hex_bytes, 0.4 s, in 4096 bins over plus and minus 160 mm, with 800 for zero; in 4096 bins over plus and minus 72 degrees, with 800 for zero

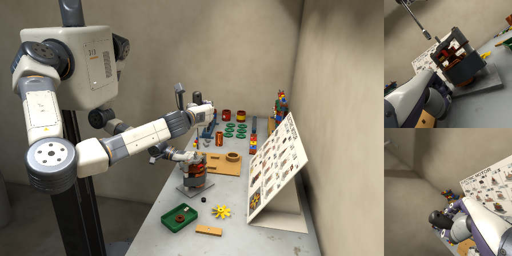R 20 295 900, -14 9 99, 99 6 13, 26, tips 15 22 125, 24 63 126, 7 64 126, -10 43 56, -22 41 51. L 22 628 959, 58 77 -26, -71 64 31, 0, tips 21 -44 80, 17 -51 125, 6 -44 74, -10 -41 66, -22 -39 60. Base. Camera 644, 0 39 92, 100 1 0

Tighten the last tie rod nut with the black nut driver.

7F0722773AE27DE7C7E3980D7F080D800800800800800800800800800800800800800800800800800800FFF800800800800800800800800800800800800800800800800800800
